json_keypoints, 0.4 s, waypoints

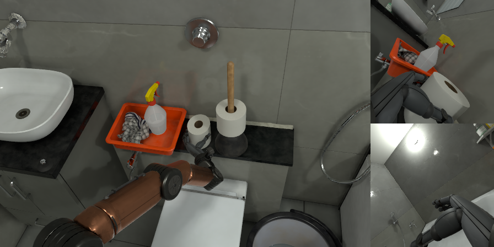R 543 -108 481, 23 97 5, 96 -23 15, 81, tips 13 -10 103, 18 89 104, 3 90 105, -11 90 102. L 150 812 64, 8 100 1, 100 -8 4, 81, tips 12 7 104, 17 -86 105, 3 -87 106, -11 -87 104. Camera 411 -1 1089, -24 62 -74, 97 23 -11
{"right": {"points": [516.2, -224.6, 475.2, 495.1, -96.2, 473.5, 591.8, -119.5, 488.6], "thumb": [12.5, -10.3, 103.3], "index": [17.8, 89.0, 104.3], "middle": [3.3, 89.6, 105.3], "ring": [-10.6, 89.9, 102.2]}, "left": {"points": [140.7, 692.7, 63.5, 200.2, 808.4, 66.4, 100.0, 816.3, 62.5], "thumb": [11.7, 7.4, 104.0], "index": [17.2, -86.0, 105.2], "middle": [3.1, -86.8, 106.0], "ring": [-11.1, -86.9, 103.6]}}

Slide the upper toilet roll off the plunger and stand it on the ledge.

{"right": {"points": [516.3, -224.7, 475.2, 495.1, -96.3, 473.4, 591.8, -119.6, 488.5]}, "left": {"points": [140.9, 692.5, 62.8, 200.0, 808.1, 65.7, 100.7, 816.1, 61.7], "thumb": [11.5, 8.6, 103.5], "index": [17.3, -86.6, 104.7], "middle": [3.1, -87.9, 106.0], "ring": [-11.5, -87.9, 103.1]}}
